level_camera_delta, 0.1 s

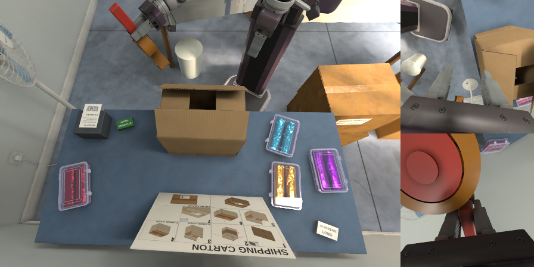R -256 528 584, -76 28 -59, 59 -9 -80, 26. L 161 449 444, -11 99 -2, -45 -7 -89, 54. Base. Camera 825, -2 94 34, 100 2 0

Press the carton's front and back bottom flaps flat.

R480457455486491507474 L470487456501486513512 B500500500
